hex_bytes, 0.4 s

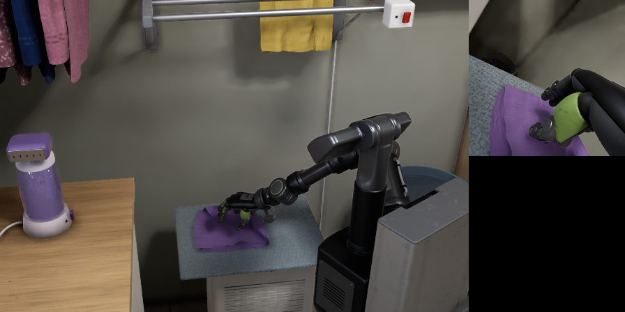R -19 1055 1434, -29 95 12, -88 -32 35, 41, tips 16 21 114, 25 78 114, 7 80 115, -12 46 64, -26 44 58. Camera 1149, 0 50 87, 100 1 0

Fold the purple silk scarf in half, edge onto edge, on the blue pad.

6F063078994A8B54B480F800800800800800800800800800800800800800800800
